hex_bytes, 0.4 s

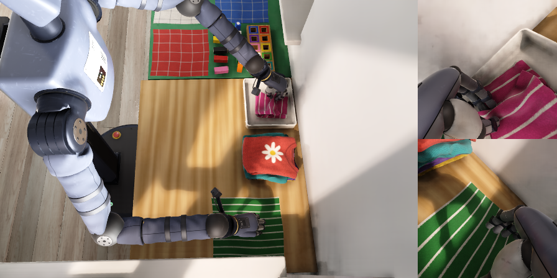R 130 1178 158, 0 100 0, 99 0 17, 84, tips 15 -2 125, 21 96 126, 4 96 125, -12 97 121, -27 96 107. L 280 1201 671, 4 100 0, -99 4 15, 11, tips 15 -33 124, 21 -59 126, 4 -59 125, -13 -56 122, -28 -61 109. Base. Camera 1985, 1 93 37, 100 -1 0

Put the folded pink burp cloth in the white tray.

80080080080080080021F80080080080080080080080080080080080080080080080083B7F8800800800FFF8027B280180185D8008008598047FF8528087FF853801800800800
